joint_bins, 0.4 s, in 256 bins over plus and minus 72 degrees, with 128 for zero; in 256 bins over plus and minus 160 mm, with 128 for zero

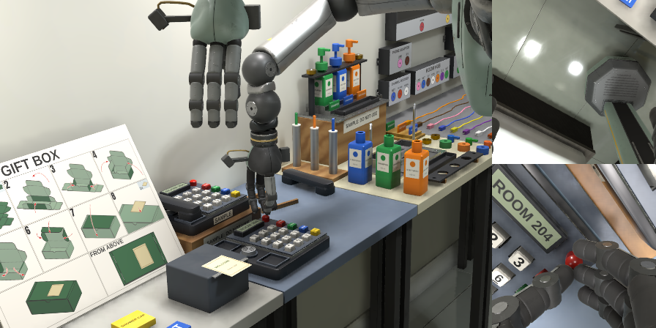R joints 82 37 -110 91 -65 -7 -152, 521 -218 72, 0 0 -100, 44 -90 0, 0, tips 0 -9 145, 23 8 146, 0 7 147, -23 9 146. L joints -18 138 21 102 -74 43 -145, 479 411 472, 0 0 -100, 0 -100 0, 126, tips 0 76 145, 23 -74 147, 0 -74 147, -23 -74 147. Torso joints 821. Base. Camera 262 1490 743, 16 -94 -31, -99 -16 -3

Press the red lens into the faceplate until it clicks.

127 127 128 127 129 128 127 0 128 129 128 128 127 128 128 127 128 128 126 128 128 128 128 128 128 128 128 255 128 128 128 128 128 128 128 128 128 128 128 128 128 128 128 128
